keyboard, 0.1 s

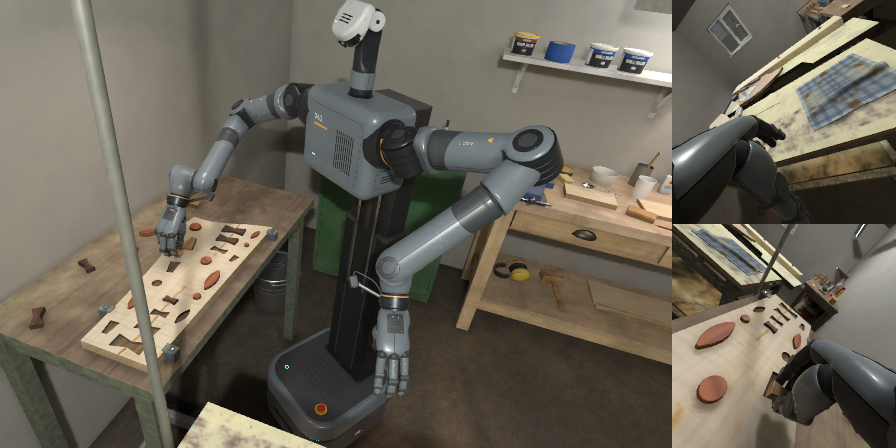R -406 812 1034, 0 100 0, -24 0 -97, 12, tips 17 32 123, 25 61 125, 6 61 124, -14 43 56. L 174 741 595, 0 100 0, -4 0 100, 96, tips 17 13 122, 29 -106 123, 6 -107 125, -18 -107 121. Base. Camera 1725, 6 54 84, 99 -11 0

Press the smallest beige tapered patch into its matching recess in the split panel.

R> d16 w4 q7 x12
